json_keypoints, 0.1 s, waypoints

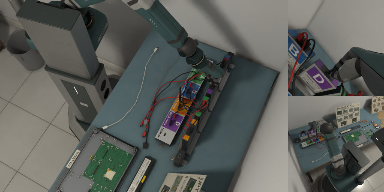R -12 -650 175, -9 -8 -99, -2 -100 8, 0, tips 15 41 124, 16 56 127, 7 45 63. Base. Camera -722 -698 1431, 39 22 -89, 35 -93 -7
{"arm": {"points": [-1.1, -640.4, 294.5, -12.0, -640.2, 174.5, -12.3, -660.1, 176.2], "thumb": [14.6, 40.7, 124.0], "index": [15.8, 56.1, 126.7], "middle": [6.6, 44.7, 62.7]}, "base": [0.0, 0.0, 0.000]}

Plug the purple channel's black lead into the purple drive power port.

{"arm": {"points": [1.2, -641.5, 277.5, -9.8, -638.0, 157.6, -10.1, -658.3, 158.8], "thumb": [20.7, 78.1, 103.1], "index": [24.9, 14.0, 100.7], "middle": [6.6, 44.7, 62.6]}}
